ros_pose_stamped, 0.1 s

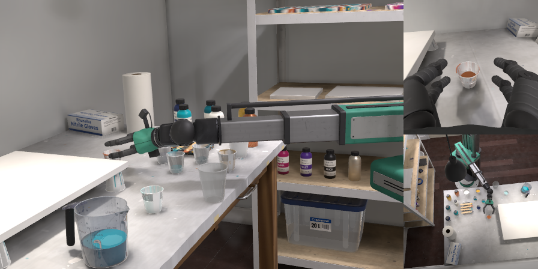R 517 848 81, 79 55 -27, 57 -82 0, 80, tips 18 -48 147, 18 48 147, -18 48 147, -18 -48 147. Camera -1006 1162 511, 90 -34 -26, -37 -93 -5
pose: {position: {x: 0.5175, y: 0.8479, z: 0.0809}, orientation: {x: -0.760, y: -0.237, z: -0.577, w: 0.180}}
gripper: {position: 0.0797}
thumb: {thumb_x: 0.0184, thumb_y: -0.0478, thumb_z: 0.1468}
index: {index_x: 0.0184, index_y: 0.0480, index_z: 0.1468}
middle: {middle_x: -0.0184, middle_y: 0.0480, middle_z: 0.1468}
ring: {ring_x: -0.0184, ring_y: -0.0480, ring_z: 0.1468}

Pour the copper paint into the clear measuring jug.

pose: {position: {x: 0.5175, y: 0.8482, z: 0.0658}, orientation: {x: -0.757, y: -0.237, z: -0.581, w: 0.181}}
gripper: {position: 0.0802}
thumb: {thumb_x: 0.0184, thumb_y: -0.0480, thumb_z: 0.1468}
index: {index_x: 0.0184, index_y: 0.0483, index_z: 0.1468}
middle: {middle_x: -0.0184, middle_y: 0.0483, middle_z: 0.1468}
ring: {ring_x: -0.0184, ring_y: -0.0483, ring_z: 0.1468}
